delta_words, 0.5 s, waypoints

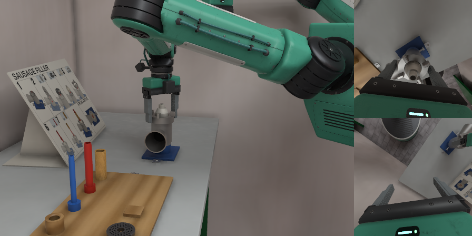R 140 24 1311, 0 100 0, -80 0 -61, 110. L -42 271 1064, 1 100 0, 77 0 63, 86. Camera 393, 0 25 97, 100 -2 0

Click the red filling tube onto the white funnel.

R right 0 L left 3 up 41 near 4 cw 1
